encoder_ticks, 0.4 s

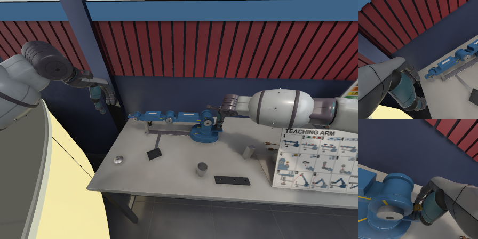R joints 111 47 -107 102 47 -66 88, 798 -225 965, 3 1 -100, 95 -32 3, 18, tips 19 38 153, 31 78 154, 5 76 154. L joints 74 70 -36 118 64 -84 39, 659 380 1173, 0 -1 -100, -100 0 0, 59, tips 22 -18 153, 30 -97 155, 6 -97 155. Torso joints 502. Base. Head 3 39. Camera 187 4 1482, 78 4 -63, 5 -100 0
3315,2582,826,3206,2583,1295,3054,18,19,38,153,31,78,154,5,76,154,2894,2840,1634,3395,2781,1092,2496,59,22,-18,153,30,-97,155,6,-97,155,502,0,0,2048,2083,2492

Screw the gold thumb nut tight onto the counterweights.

3315,2580,826,3205,2583,1292,3058,17,19,37,153,31,78,154,4,77,154,2904,2784,1619,3330,2783,1113,2412,43,21,-27,153,29,-89,155,6,-88,155,502,0,0,2048,2082,2492
